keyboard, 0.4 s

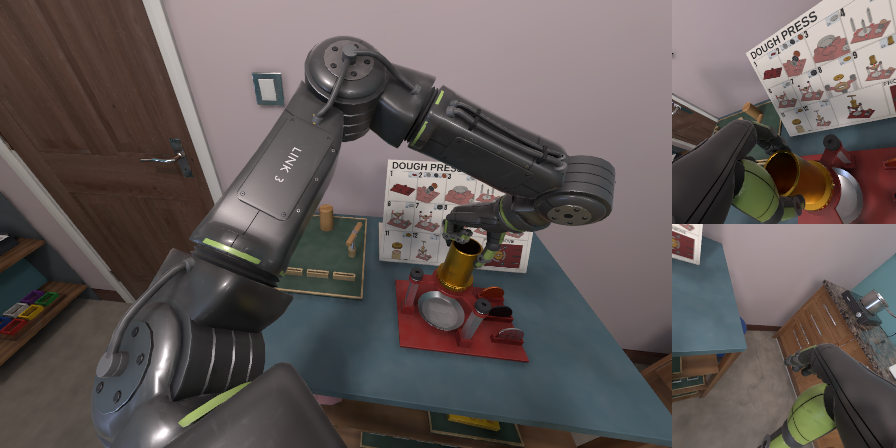R 496 323 -61, 0 100 0, 78 0 63, 96, tips 15 -12 123, 21 106 124, 4 106 125, -13 107 122, -28 104 102. L 254 350 363, 0 100 0, 34 0 -94, 48, tips 16 -15 124, 24 -78 125, 6 -79 125, -10 -41 62, -21 -40 56. Base. Head 51 38. Camera 574, 0 62 79, 100 0 0

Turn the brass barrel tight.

R> a1 L> s1 e49 x15 ring 0 0 -4 little 0 -1 -2
